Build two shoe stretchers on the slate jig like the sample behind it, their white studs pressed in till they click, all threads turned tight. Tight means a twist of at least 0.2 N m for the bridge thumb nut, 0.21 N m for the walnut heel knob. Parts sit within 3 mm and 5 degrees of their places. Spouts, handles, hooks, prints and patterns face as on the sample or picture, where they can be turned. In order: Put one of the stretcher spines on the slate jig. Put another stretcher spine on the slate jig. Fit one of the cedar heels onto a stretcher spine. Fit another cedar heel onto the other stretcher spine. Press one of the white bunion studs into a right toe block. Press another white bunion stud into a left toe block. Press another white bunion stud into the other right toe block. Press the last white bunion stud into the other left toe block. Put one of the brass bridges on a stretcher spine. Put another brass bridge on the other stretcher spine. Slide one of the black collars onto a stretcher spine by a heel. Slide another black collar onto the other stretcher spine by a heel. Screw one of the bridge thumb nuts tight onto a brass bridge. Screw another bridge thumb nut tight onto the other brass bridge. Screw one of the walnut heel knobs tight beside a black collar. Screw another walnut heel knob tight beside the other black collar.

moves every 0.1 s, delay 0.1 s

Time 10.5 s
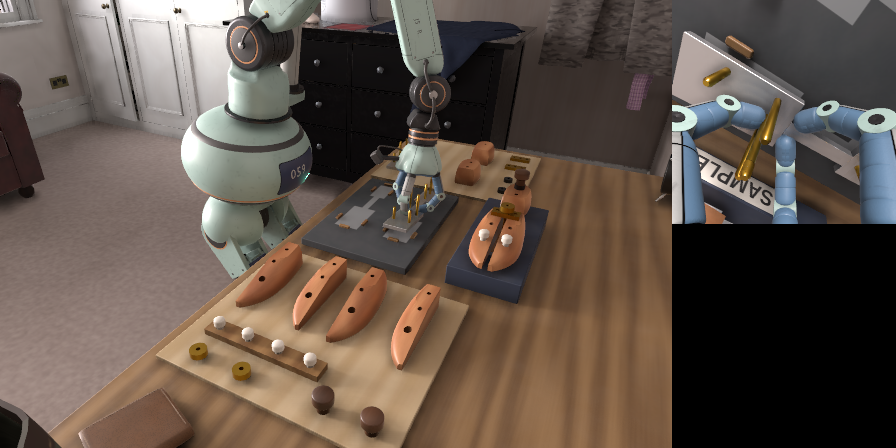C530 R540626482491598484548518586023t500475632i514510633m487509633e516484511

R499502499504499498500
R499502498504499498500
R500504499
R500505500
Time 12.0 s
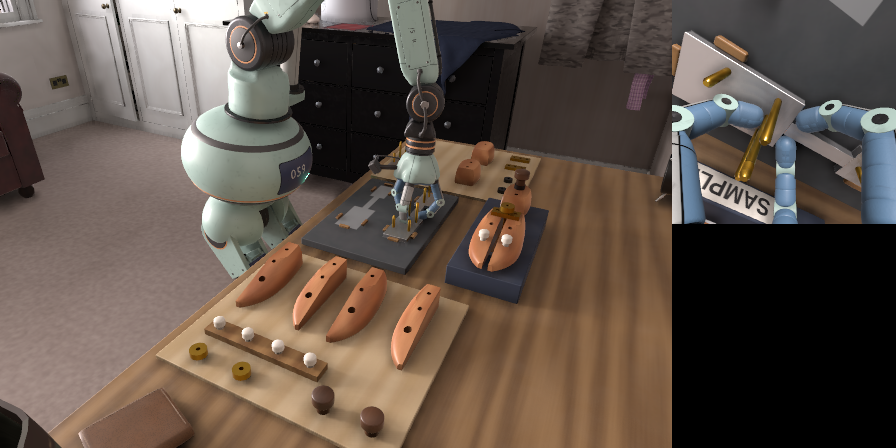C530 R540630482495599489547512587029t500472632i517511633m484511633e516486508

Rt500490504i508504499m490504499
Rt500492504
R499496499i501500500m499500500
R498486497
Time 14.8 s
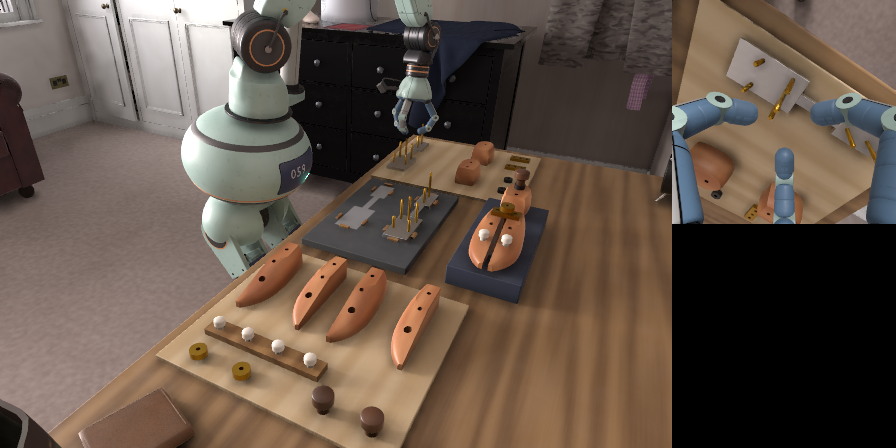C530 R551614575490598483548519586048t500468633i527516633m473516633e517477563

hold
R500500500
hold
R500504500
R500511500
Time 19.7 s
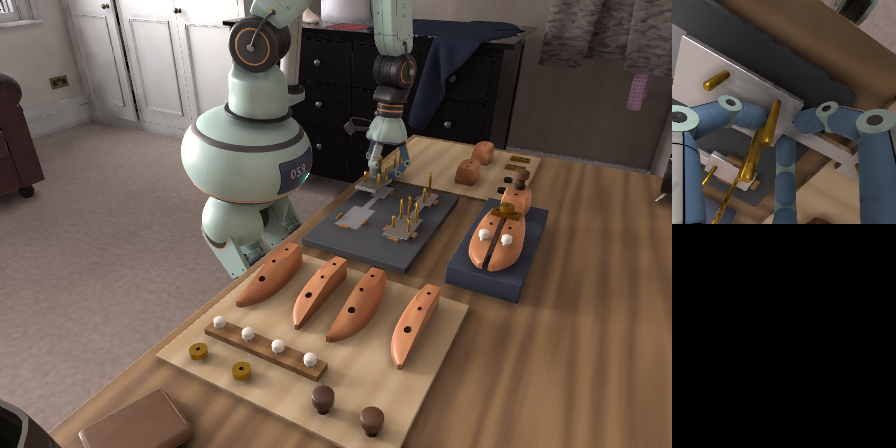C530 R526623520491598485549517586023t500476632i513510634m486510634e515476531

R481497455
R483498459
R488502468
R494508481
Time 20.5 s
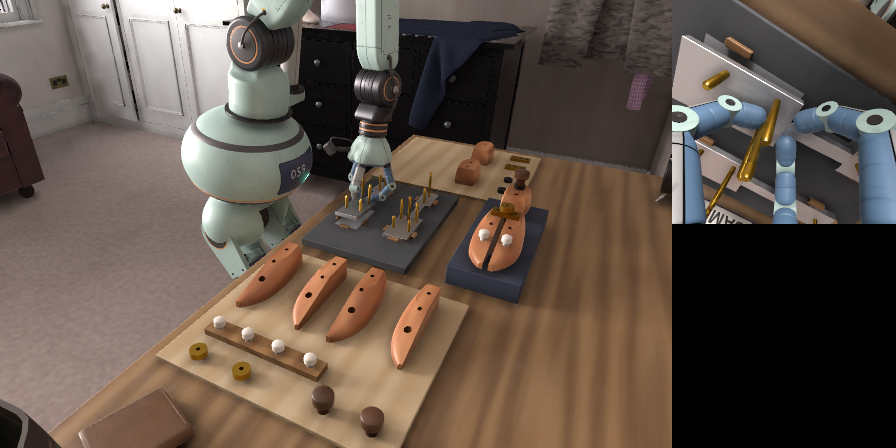C530 R515626496491598485549518586023t500475632i514510634m487510634e510477514

R500500500501499499500
R499501499503499498500
R499502499504500497500
R499502499504500497500
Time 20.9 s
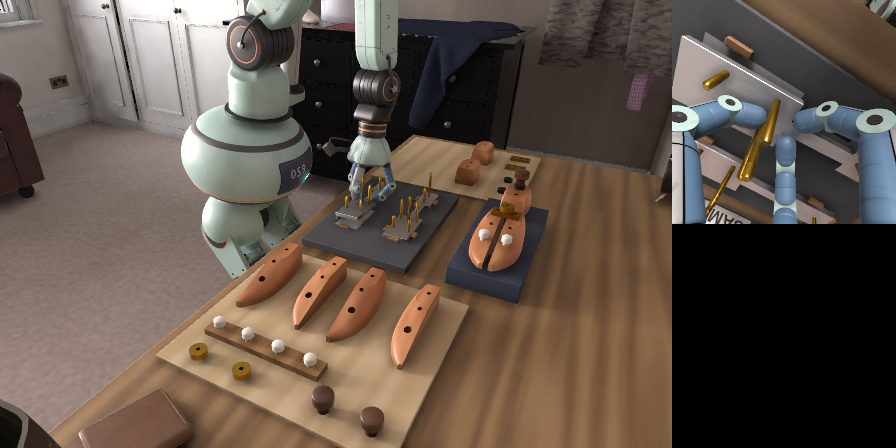C530 R515626496493599487548515586023t500475632i514510634m487510634e509477513

R499503499503500498500t500506498i489493491m512493491
R500505500
R500506500
R500505500
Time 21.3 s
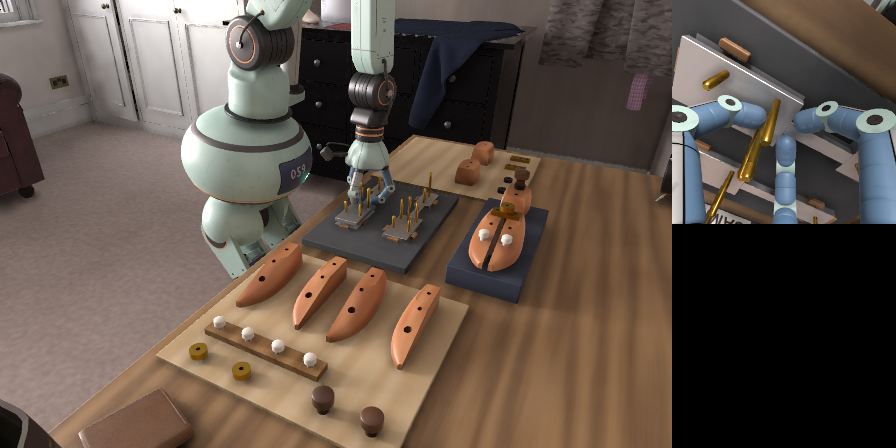C530 R515628496496600491549510587023t500475633i514510634m487510634e509479510

R500503500
hold
hold
hold
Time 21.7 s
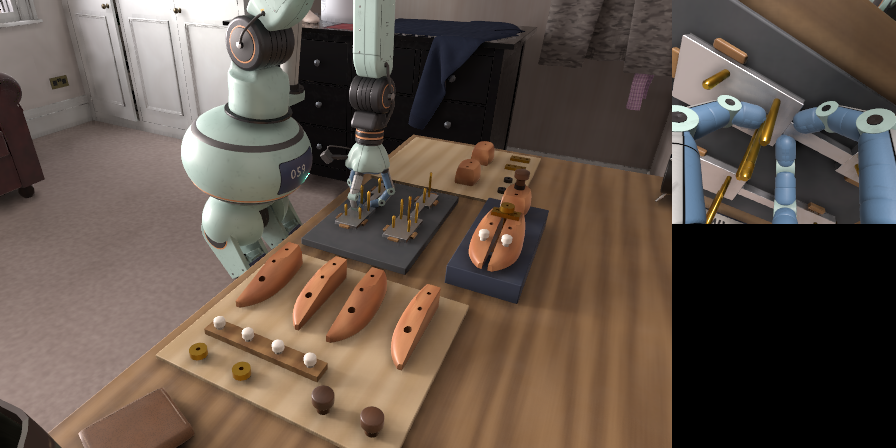C530 R515629496495600491549510587023t500475633i514510634m487510634e510480510

R500501500t500503499i494497496m506497496
Rt500501500i499500500m501500500
Rt500498500i502501500m498501500
Rt500496500i504502500m496502500
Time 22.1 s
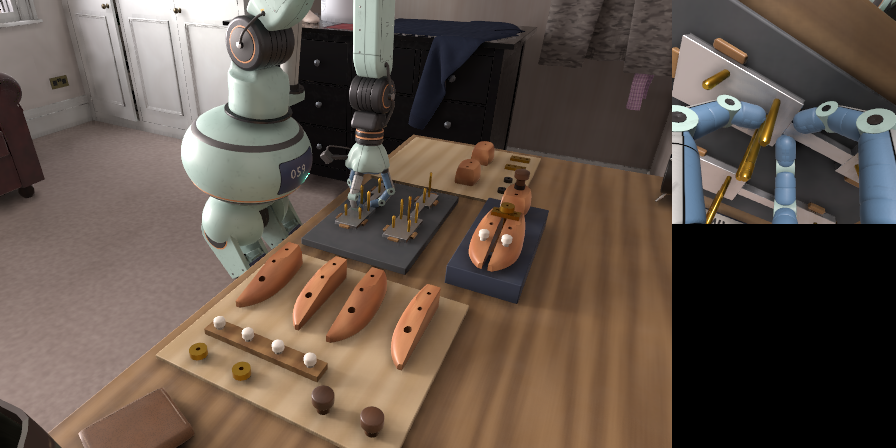C530 R515629496496600491549510587023t500475633i514510634m486510634e510480510

Rt500491501i513507499m487507499
Rt500487505i513506499m487507499
Rt500488505m491504499
Rt500490505
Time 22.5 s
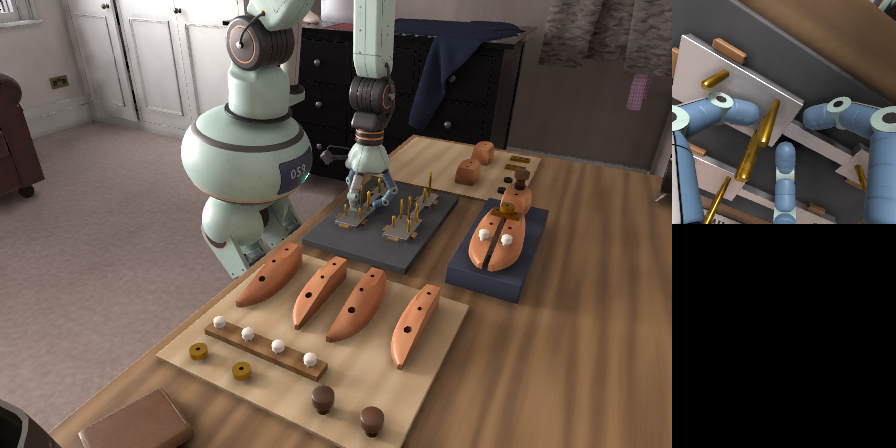C530 R515629496495599491549510587043t500468633i523515633m477515633e510480510

R499497498i501500500
R498489497t500495503
R498482497t500501500
R499477499501500501500t500508496
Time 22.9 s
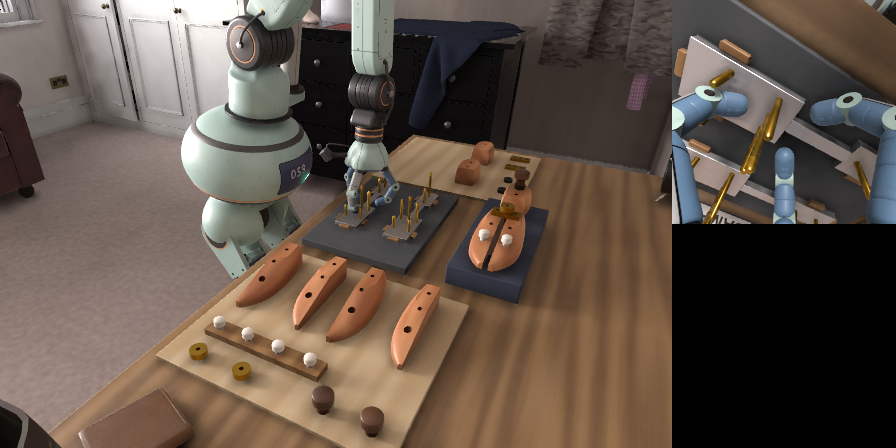C530 R515627496496599490549510587054t500459638i527516633m473516633e508478511

R500474501t500508495
R500471502
R501468504502500500500
R505461507503500499500t500501500
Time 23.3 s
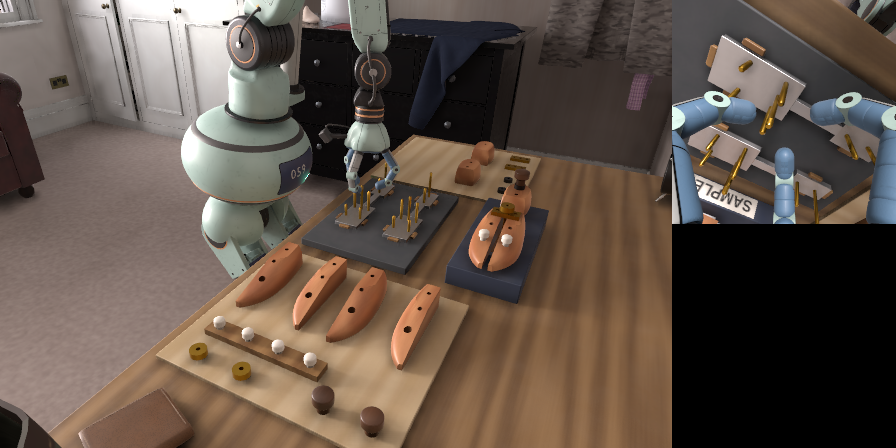C530 R515615495495599490549511587048t500467633i527516633m473516633e499469517

R512458512504500498500
R519463518505500497500
R520472519506500498500
R515481515505499498500
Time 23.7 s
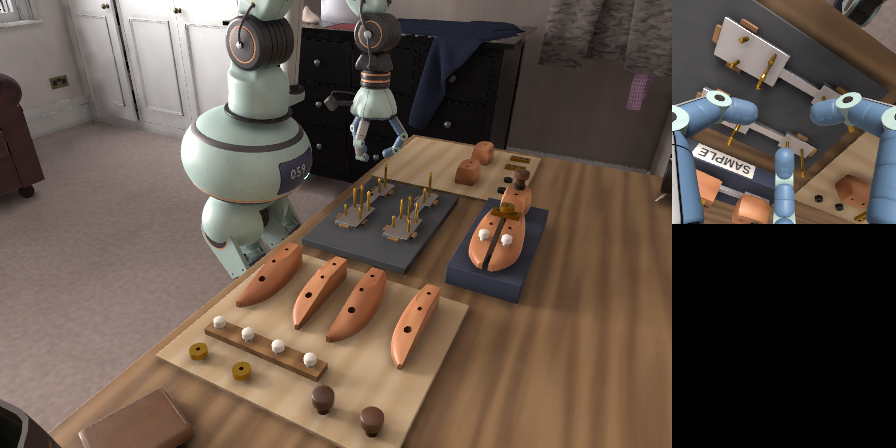C530 R520598500498600495549505587048t500468633i527516633m473516633e485460529

R510488509
R504496504502500500500
hold
hold
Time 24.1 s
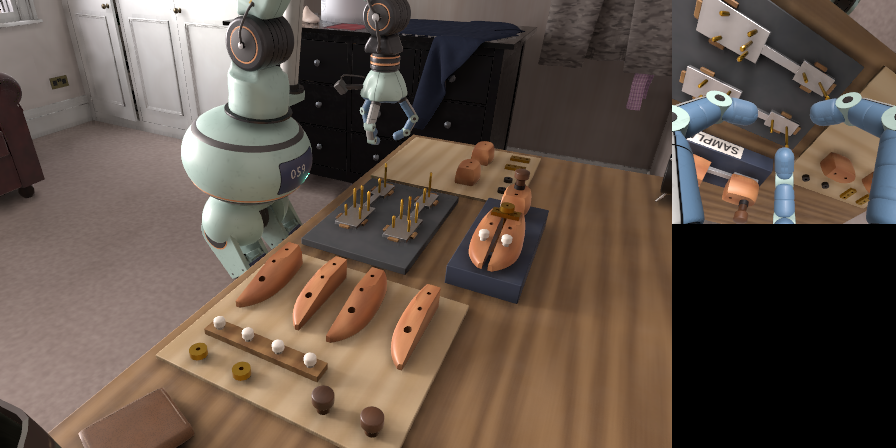C530 R525592505500600500549500587048t500468633i527516633m473516633e482458532

R500500499
hold
hold
Rt500494505i505503505m495503505
Rt500480513i519511513m481510513
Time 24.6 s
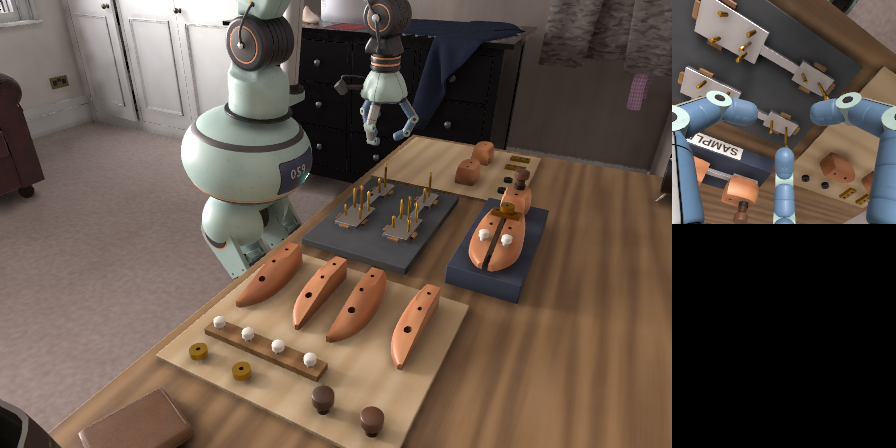C530 R525593504500600500549500587048t500468633i527516633m473516633e482458532

Rt500467514i529517514m471516514
Rt500462507i533519508m467519508
Rt500471501i526515501m474515501
Rt500483498
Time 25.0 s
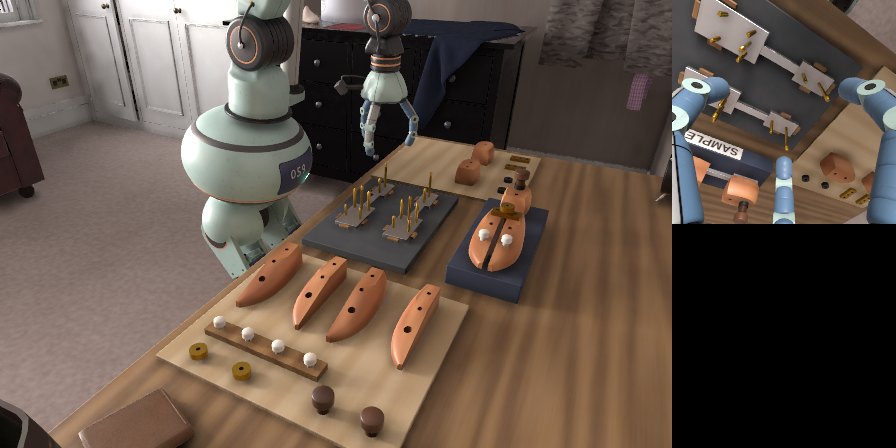C530 R525593504500600500549500587114t500435649i556533648m444532648e482458532

hold
hold
hold
R507502506t500506500i495497500m505497500
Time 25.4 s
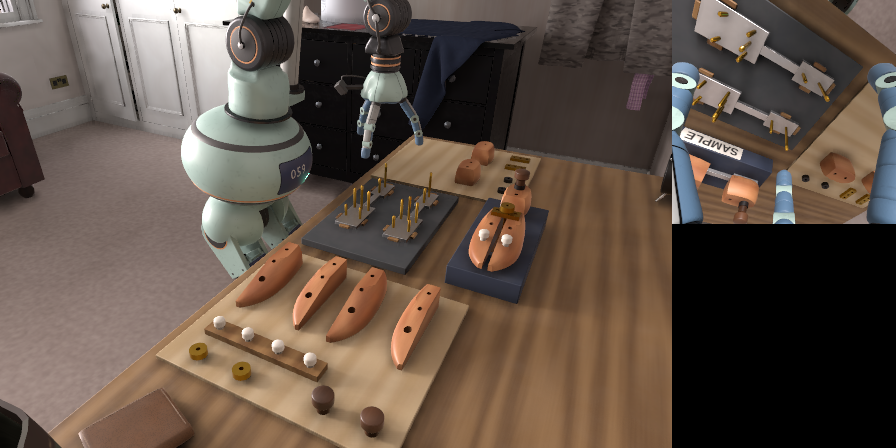C530 R525593504500600500549500587142t500418647i571541647m430541647e482458532

R515504513t500513500i489494500m510494500
R523506521t500512500i490494500m510494500
R530508527t500509500i491494500m509495500
R534509530t500506500i490494500m510495500
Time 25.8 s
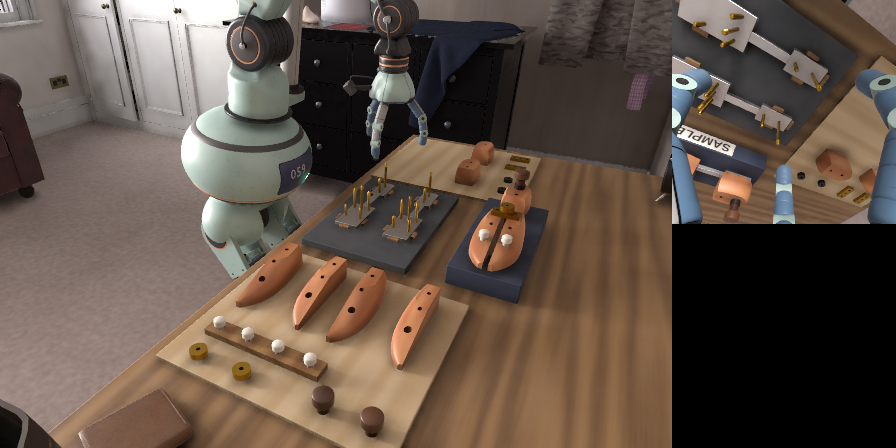C530 R531594510500600500549500587125t500429647i561535647m439535647e486460532

R536510532t500505500i490494500m510494500
R537510533500500499500t500505500i490495500m509494500
R537510533t500507500i491495500m509495500
R536510532t500508500i496498500m504498500
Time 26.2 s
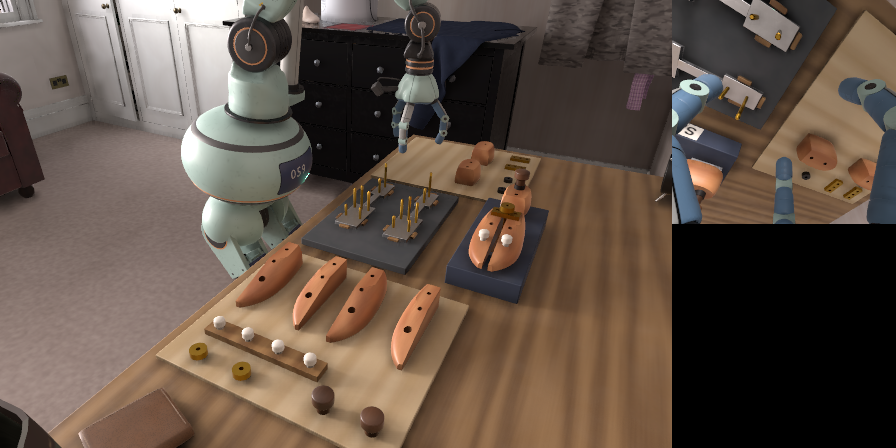C530 R547598523500600499549501587103t500437647i550529647m450529647e498464534

R537510533t500509500i497498500m504498500
R537510533t500508500i498499500
R537510533t500499500i494497500m505497500
R537510533t500500499i499499500m501499500
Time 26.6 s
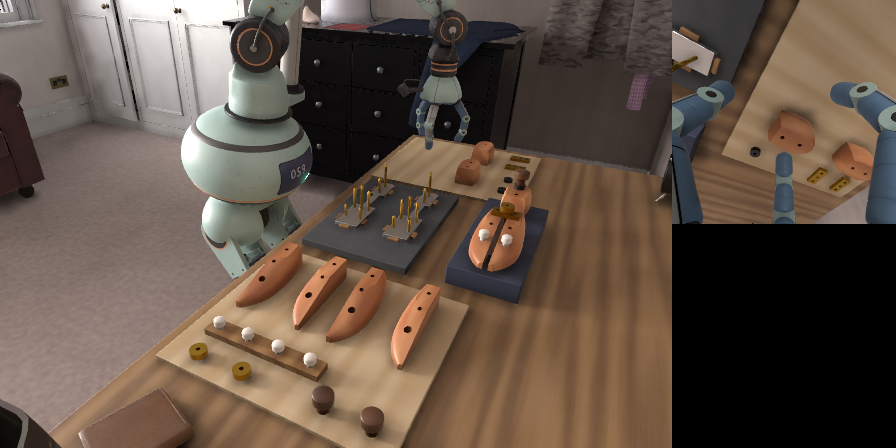C530 R563603537500600499549501587088t500447647i544526647m456526647e510471539

R537510533t500501500i498498500m502499500
R537510532t500508500i493496499m508496499
R537510533t500503500i501501500m499501500
R537510533i503502500
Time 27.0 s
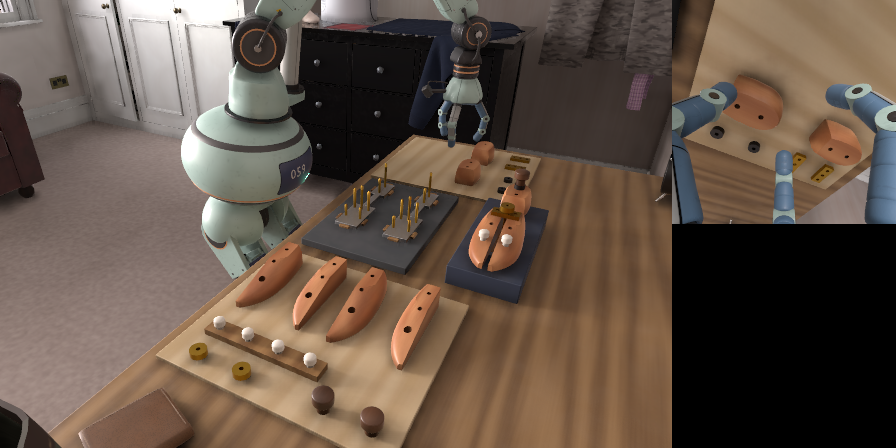C530 R580608552500600499549501587080t500449647i540523647m460523647e522480545

R537510532
R534509530
R529508526
R521508519
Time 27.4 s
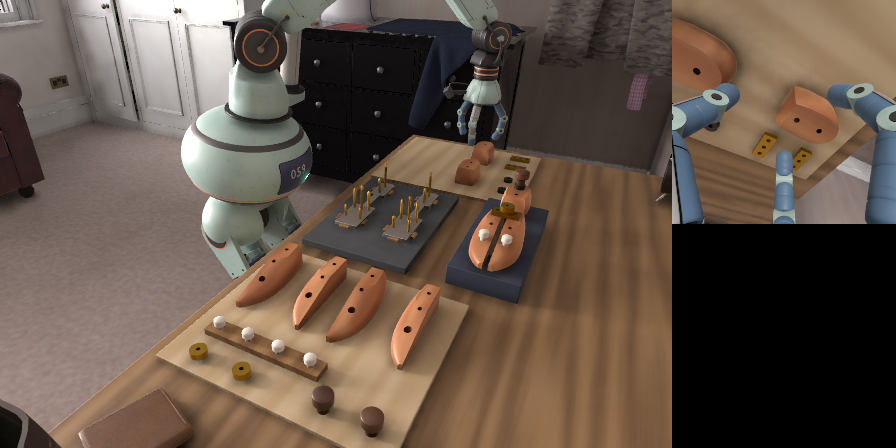C530 R596612566500600499549501587083t500450647i543525647m457525647e532491553

R513508511
R506505504
hold
hold
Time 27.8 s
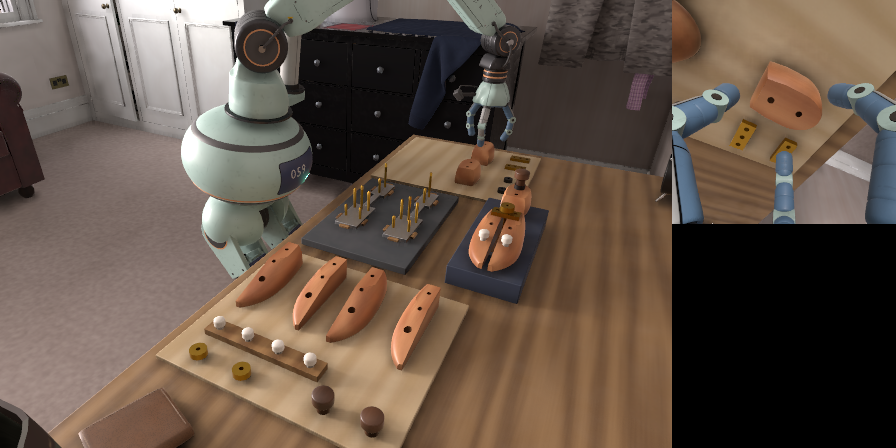C530 R603615571500600499549501587084t500450647i543525647m457525647e536498556

R500507500
R500516500
R500521500
R500522500
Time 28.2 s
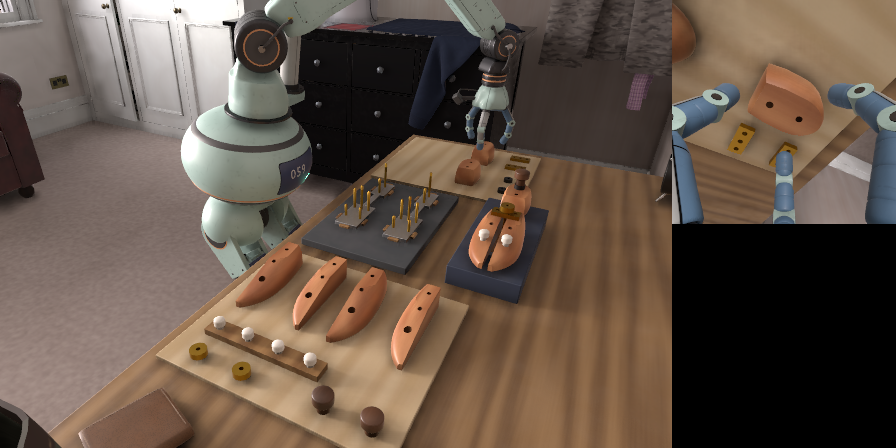C530 R603618571500600500549500587084t500450647i543525647m457525647e537500556

R501520500
R500516500
R500508500
hold
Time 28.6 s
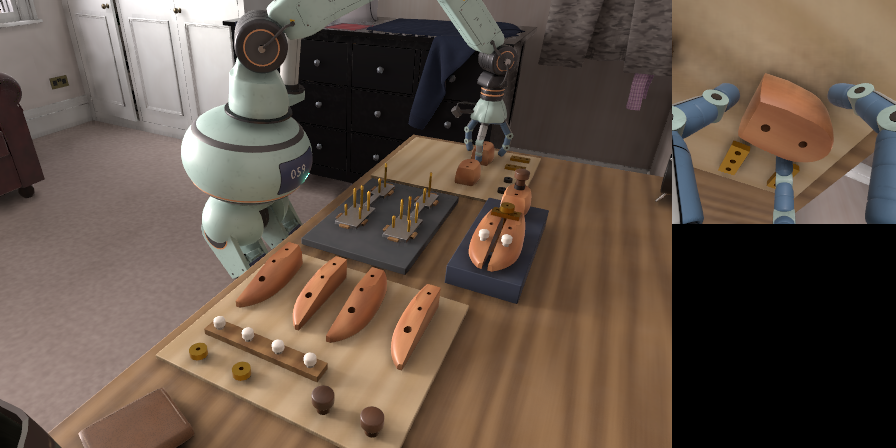C530 R603627571500600500549500587084t500450647i543525647m457525647e540505557

hold
Rt500505500i496497500m504497500
hold
Rt500505500i496498500m504497500
Rt500505500i496498500m504498500
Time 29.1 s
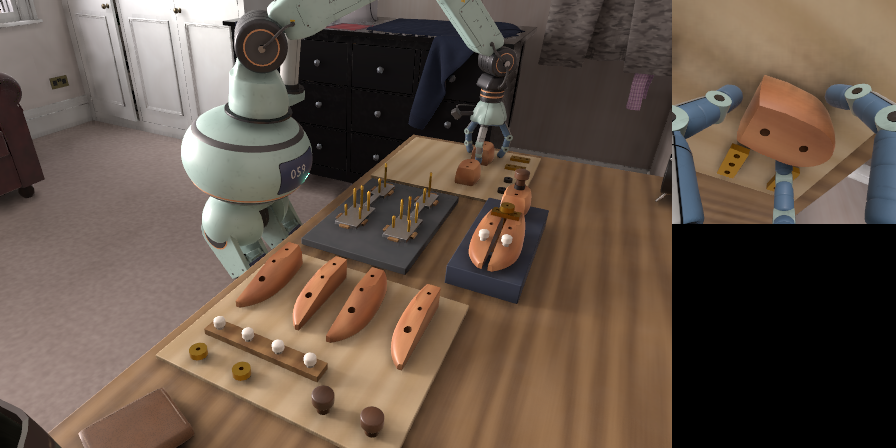C530 R603628571500600500549500587077t500454647i540523647m459523647e540505557

Rt500505500i495498500m505498500
Rt500505500i496498500m505498500
Rt500505500i496497500m505497500
Rt500505500i496497500m505497500
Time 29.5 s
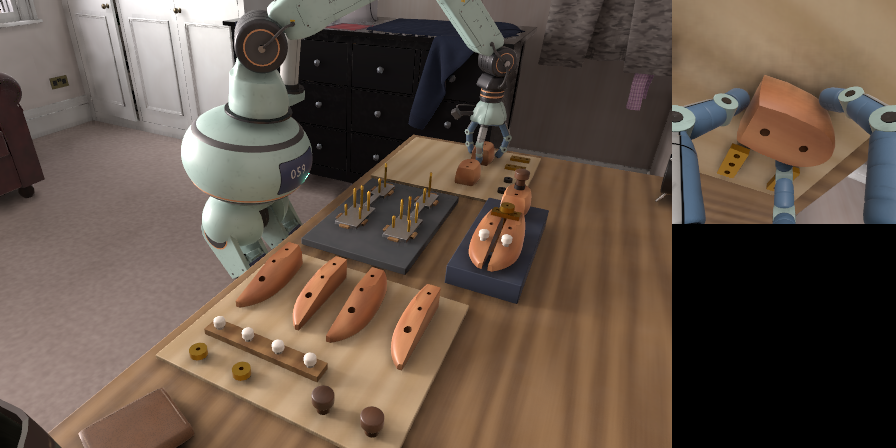C530 R603628571500600500549500587066t500459647i536521647m464521647e540505557

Rt500501500i498499500m502499500
Rt500505499i493497498m507496498
Rt500509498i487494497m513492496
Rt500511497i485492496m515491495
R500499500
R499490500m515494496
R498480498i485493496
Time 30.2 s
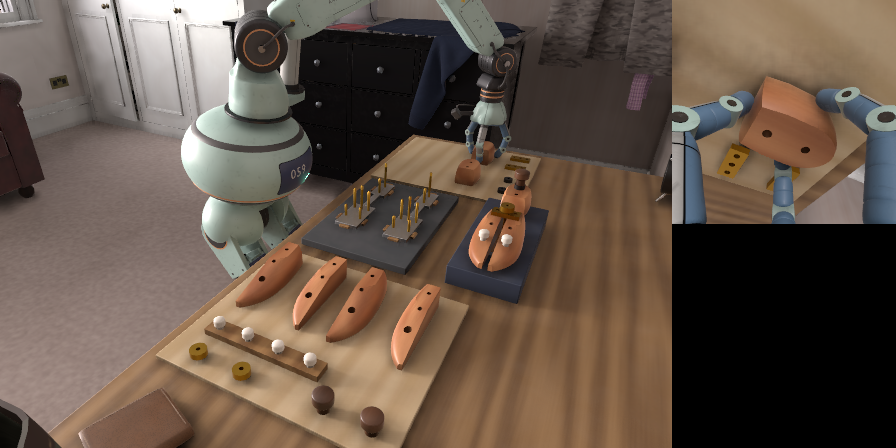C530 R603627571500600500549500587060t500464646i534519647m467518646e540505557

R493471491
R487468481
R479474470
R473485462
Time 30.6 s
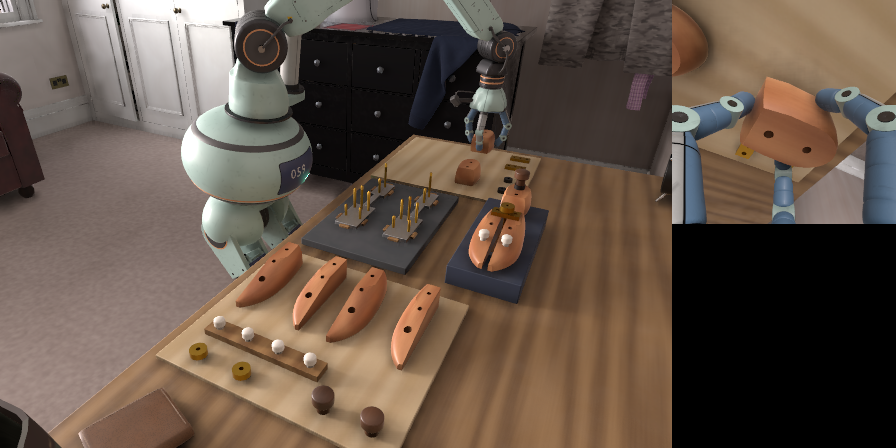C530 R600616567501600500549500587059t500464646i534519647m467518646e535495554

R470490458500501500500
R469491457i484494496m516495496
R469490457500500501500
R469490457500500501500
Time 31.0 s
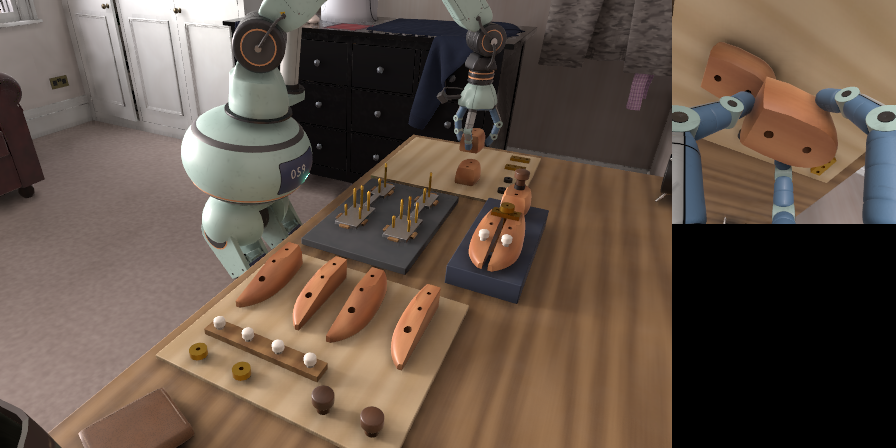C530 R587611550501600500550499587059t500464646i534519647m467518646e526484544

R470491457
R470491457
R469491457
R470491458
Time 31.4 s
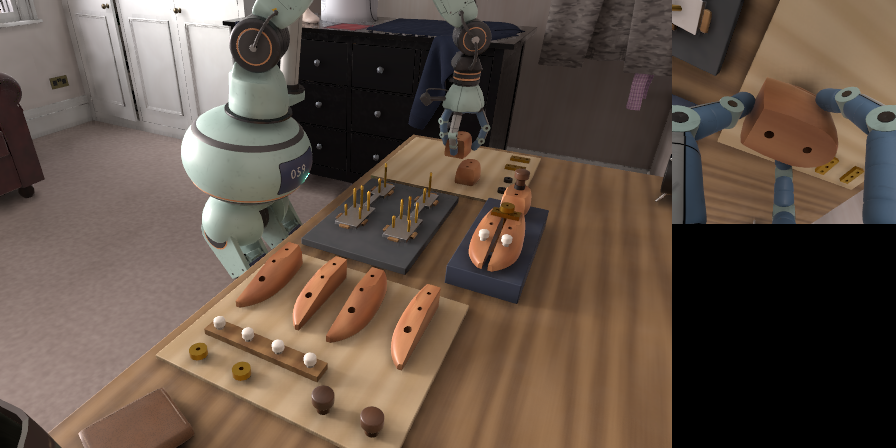C530 R573606531501600501550499587059t500464646i534519647m467519646e516476535

R470491457i483495495m516495496
R471492459
R472493460
R475495464500501500500
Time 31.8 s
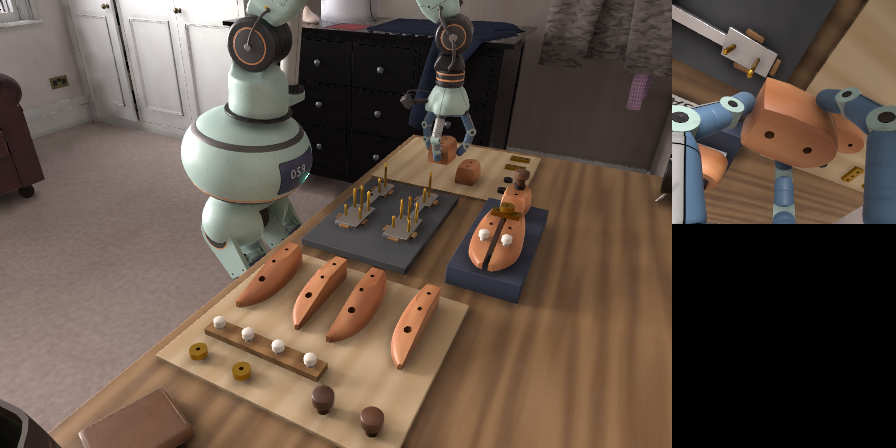C530 R559602512501600501550499587059t500465646i534520646m467519646e507471528

R484504477
R493511490
R498509498
R500503500
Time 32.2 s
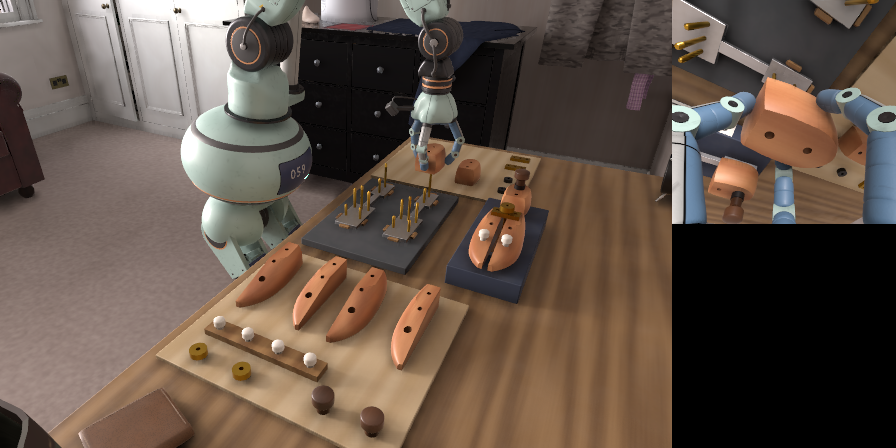C530 R551603502501600501550498586059t500465646i534520646m467519646e504470523

Rt500506499i484494496m517496496
hold
hold
R500503500500499500500
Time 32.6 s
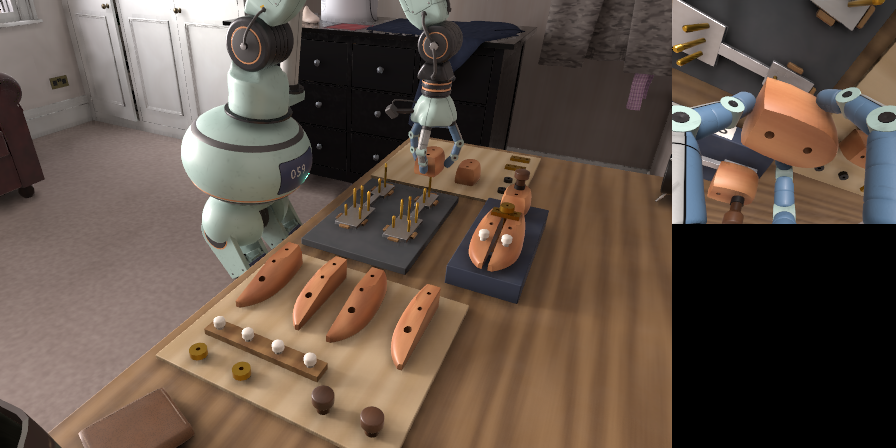C530 R551605502501600501550499586059t500465646i534520646m467519647e505470523

R499505499500498499500
R499505499
R500505500
R500505500
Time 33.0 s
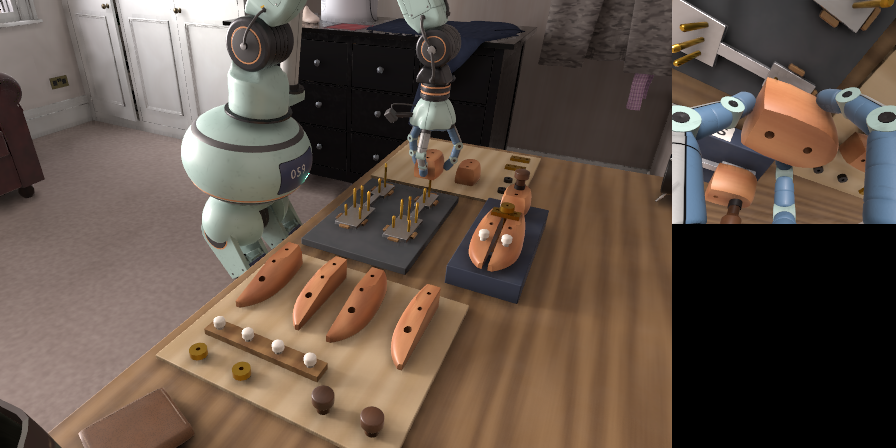C530 R551606501502600501549499587059t500465646i534520646m467519647e506471523

R500505500
R500508500
R500513500i483495495
R500515500
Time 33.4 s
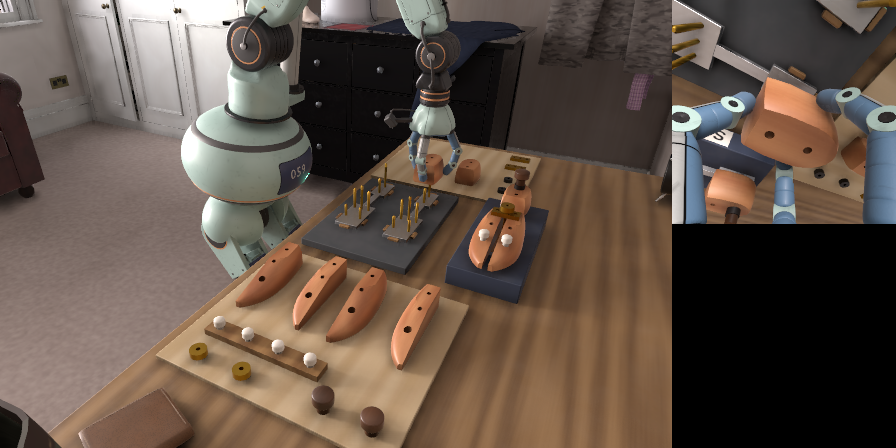C530 R551610501502600501549499587059t500465646i534520646m467519647e507473522

R500515500
R500515500i483495496m517496496
R500515500
R501514499t500505499
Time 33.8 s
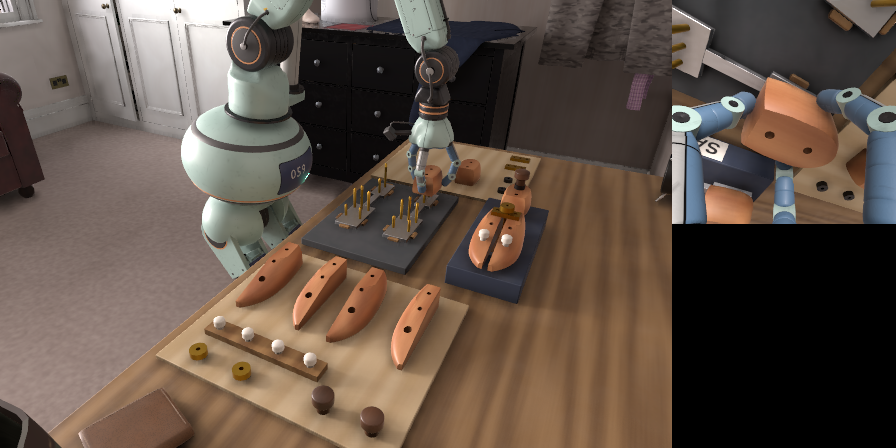C530 R551617501502600501549499587059t500465646i534520646m467520647e512477520

R500513499
R500511500m517496495
R500507500i483495496
hold
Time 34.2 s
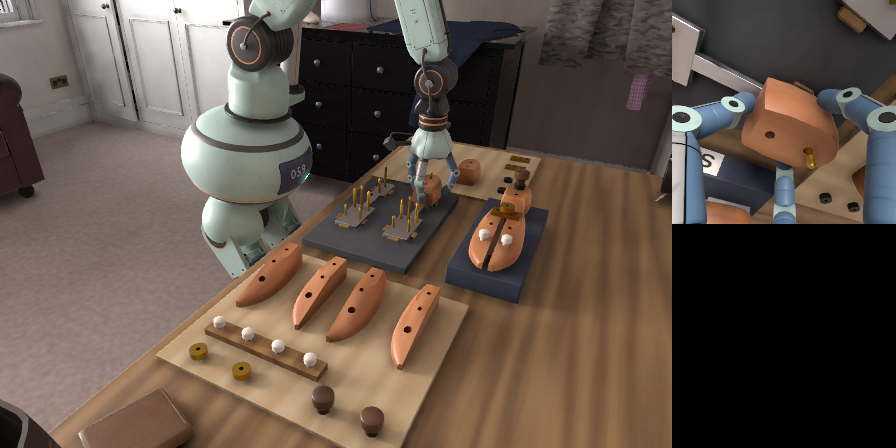C530 R551622501502600501549499587060t500465646i534520646m467520647e515480518

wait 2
Rt500502499i491498498m508498498
Rt500499500i499500500m501500500
R500500500t500498500i502501500m498501500
Rt500496500i503502500m497502500
Rt500489500i509505500m492505500
Rt500488500i510506500m490505500
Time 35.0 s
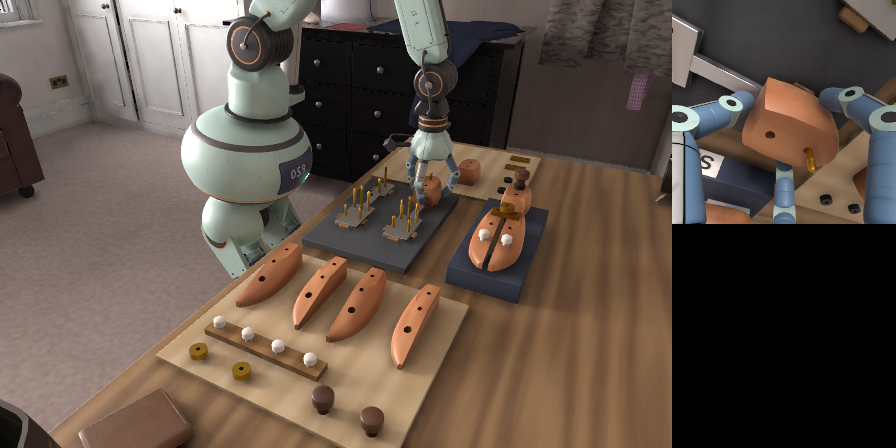C530 R551623501502600501549499587065t500462646i537521647m465521647e516481517

Ri505503500m494503500
Ri501500500
hold
hold
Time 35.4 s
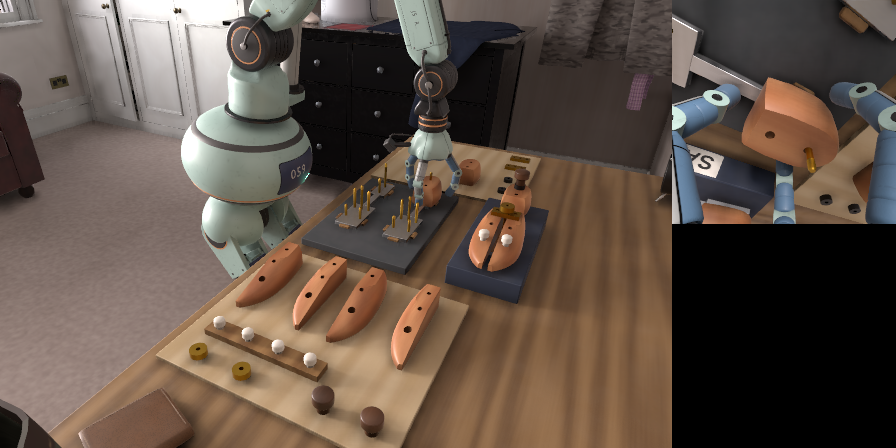C530 R551623501502600501549499587084t500451646i544525647m457525647e516481517

R500495500
R500486501
R500475501
R501465502
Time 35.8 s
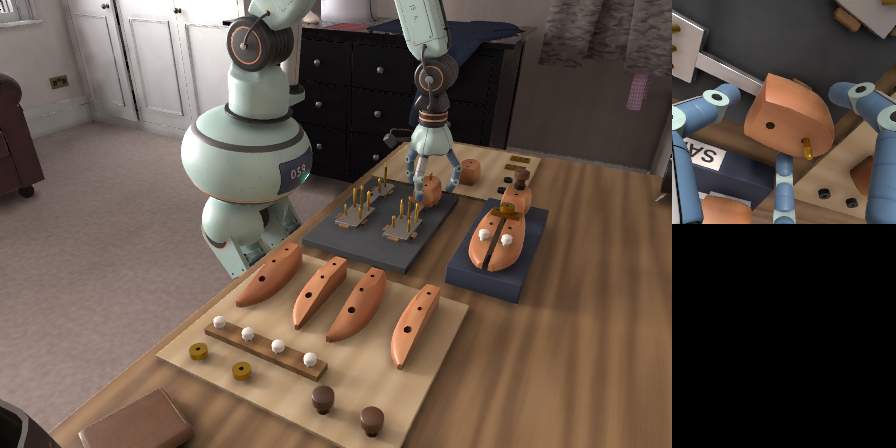C530 R551618501502600501549499587084t500451646i544525647m457525647e514479518

R505462506
R511465513
R519474522
R527489531
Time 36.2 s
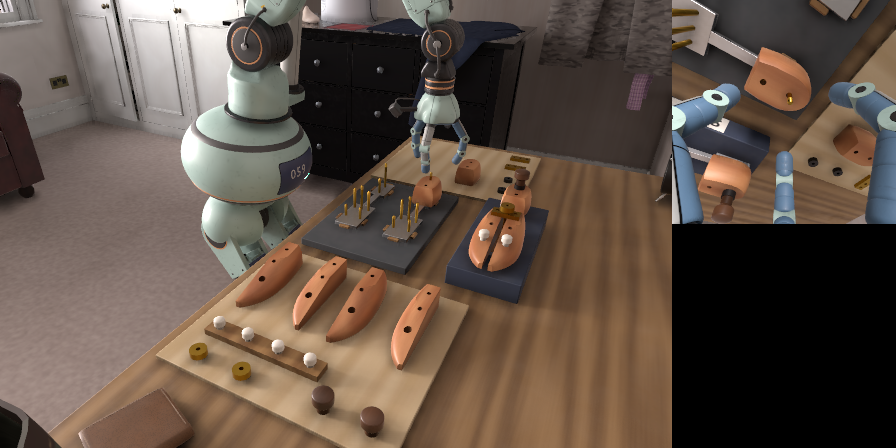C530 R555603505502600500549499587084t500451646i544525647m457525647e505470524

R532502536500500501500
R532511537
R532516537500501500500
R532517537
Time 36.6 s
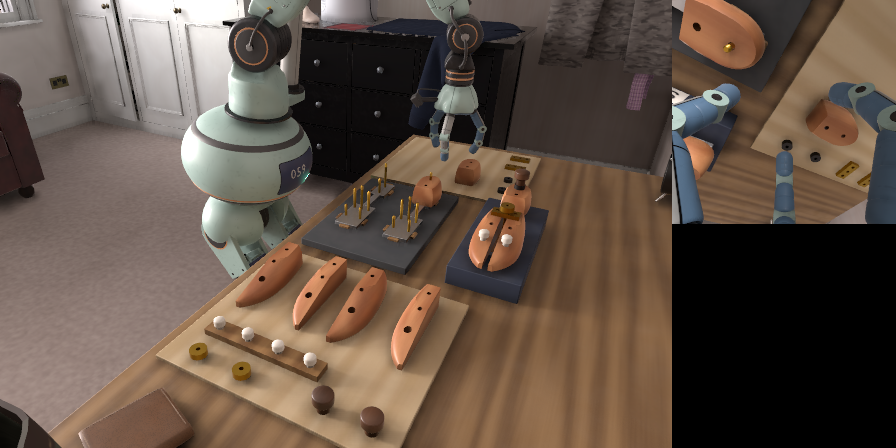C530 R569604521501600500549500587084t500451646i544525647m457525647e512473531

R531516536500500500500
R529516534
R522515526
R513513515
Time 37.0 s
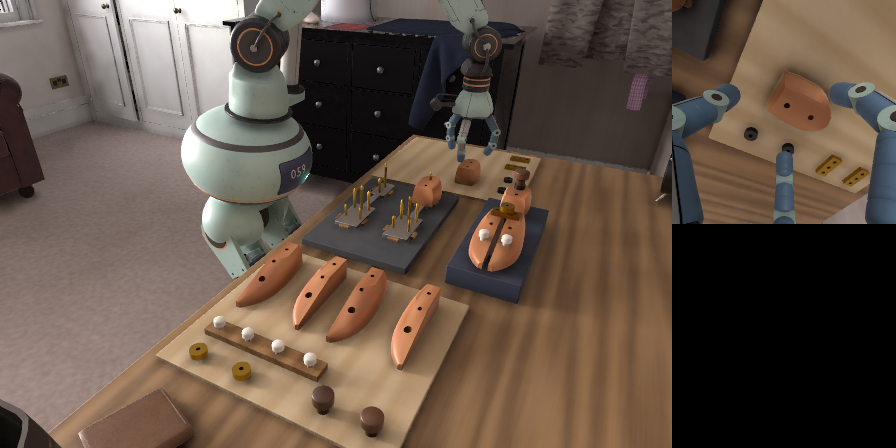C530 R582612536500600499549501587084t500451646i544525647m457525647e523482537

R506509506
hold
R500501500
hold
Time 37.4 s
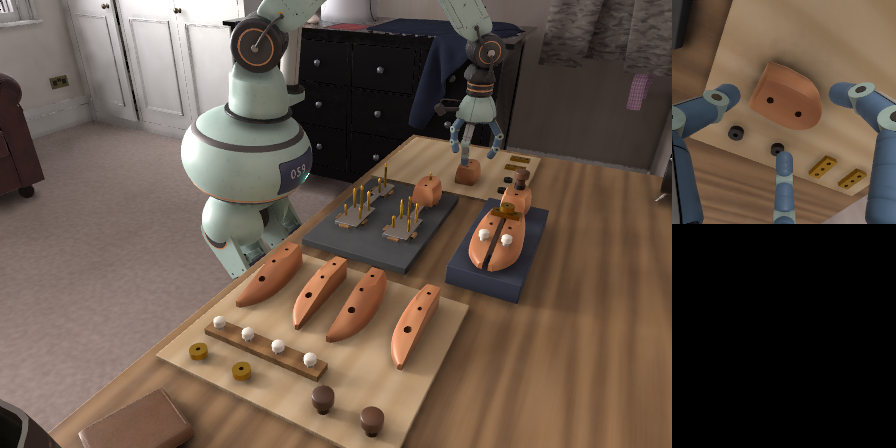C530 R585615539500600500549500587084t500451646i544525647m457525647e527486539

hold
R500508500
R500516500
R500521500
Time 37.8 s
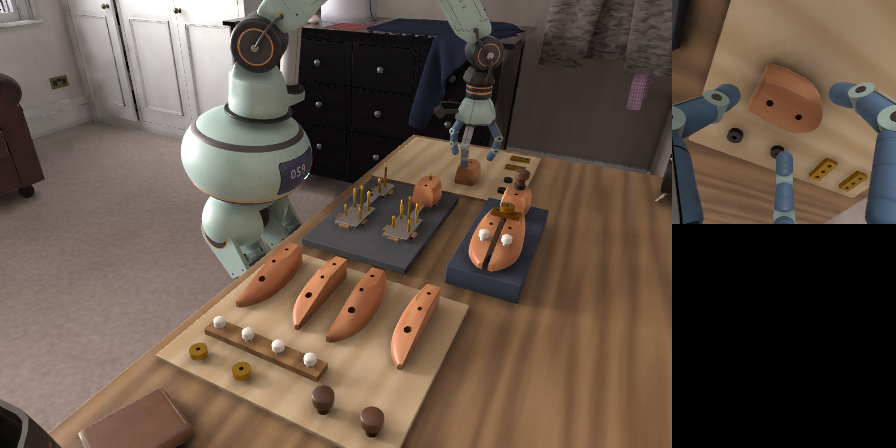C530 R584617539501600500549500587084t500451646i544525647m457525647e528486539

R501522500
R500520500
R500515500500500500500
R500508500
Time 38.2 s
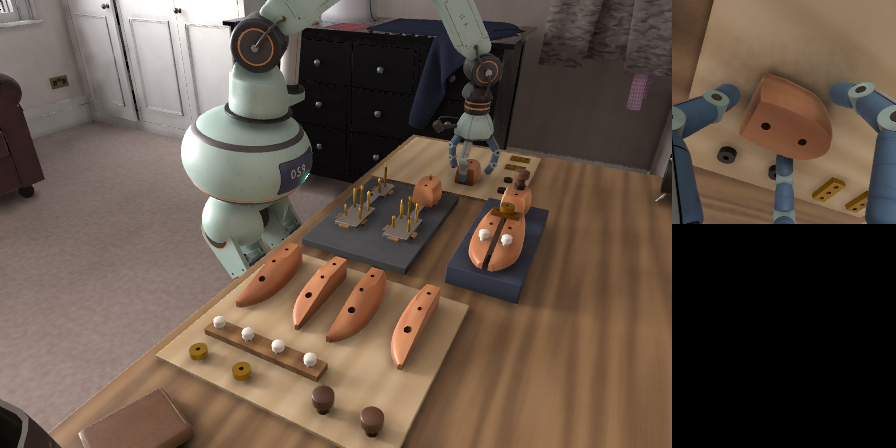C530 R584626539500600500549500587084t500451646i544525647m457525647e532492539

hold
hold
Rt500505501i496498500m504497500
hold
Rt500505500i496498500m504497500
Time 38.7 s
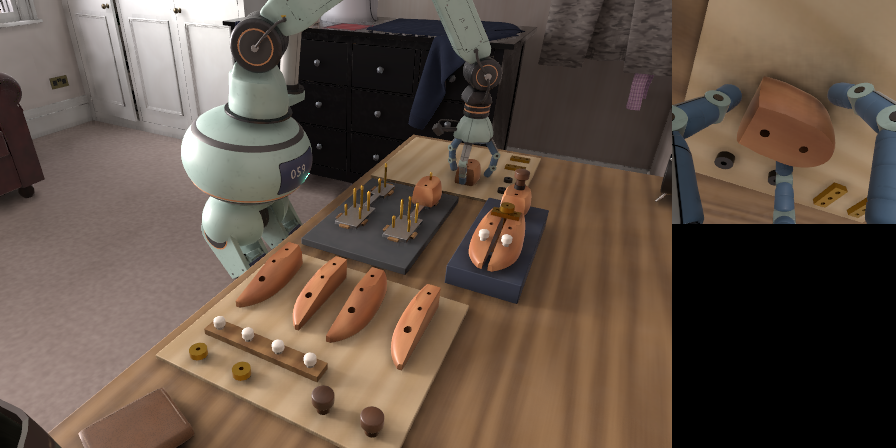C530 R585627539500600500549500587080t500453647i542524647m459524647e533493539

Rt500505500i496498500m504497500
Rt500505500i496498500m504497500
Rt500505500i495497500m504498500
Rt500505500i495497500m505498500
